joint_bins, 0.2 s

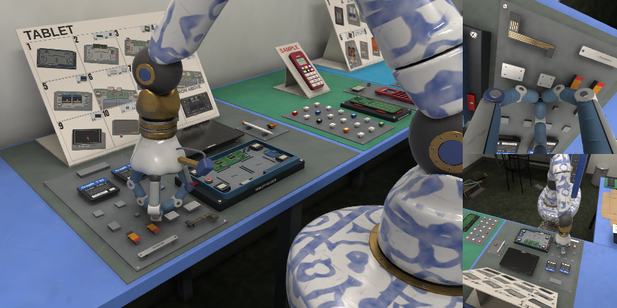R joints -12 30 12 115 -5 32 -52, 450 172 0, 3 7 -100, 22 97 8, 8, tips 0 -11 132, 11 6 133, -11 7 132. Torso joints 413. Base. Camera -84 497 419, 65 -61 -45, -68 -73 -1

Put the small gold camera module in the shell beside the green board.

128 127 128 128 128 129 128 0 128 128 128 128 128 128 128 128 128 128 128 128 128
